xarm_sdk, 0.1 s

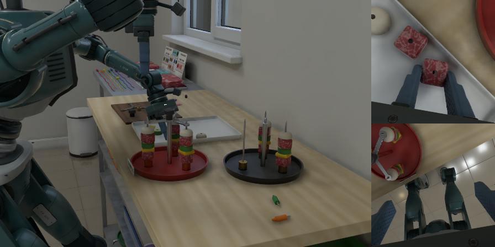R 346 -69 333, 0 0 -100, 0 -100 0, 110. L 423 291 26, 33 -33 -89, -70 -71 0, 30. Base. Camera 369 -1086 499, 7 95 -30, 100 -7 0
right.set_servo_cartesian([345.8, -69.1, 333.2, -180.0, 0.1, 0.0])
right.set_gripper_position(850)
left.set_servo_cartesian([423.1, 290.6, 26.2, 179.8, -27.5, -44.6])
left.set_gripper_position(235)
base.move(0.0, 0.0, 0.0)

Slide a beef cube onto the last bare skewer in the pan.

left.set_servo_cartesian([423.1, 290.7, 29.7, 179.9, -27.5, -44.6])
left.set_gripper_position(215)
base.move(0.0, -0.1, 0.0)
